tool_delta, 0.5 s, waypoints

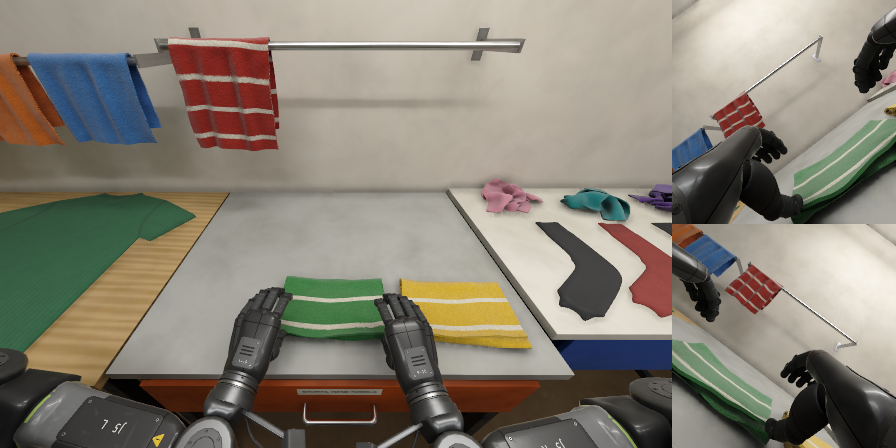R 93 442 268, -12 59 80, -11 -81 58, 61, tips 15 9 124, 21 85 125, 4 85 125, -13 85 122, -28 86 109. L -105 442 282, 13 59 79, -12 81 -58, 60, tips 15 -9 124, 21 -84 125, 4 -84 125, -12 -85 122, -27 -87 109. Base. Head 0 30. Camera 680, 0 60 80, 100 0 0

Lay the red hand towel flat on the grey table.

R500517492492500500512t500493500i500507500m500507500r500508500l500507499 L495482492508500500513t500507500i500492500m500493500r500492500l500494499
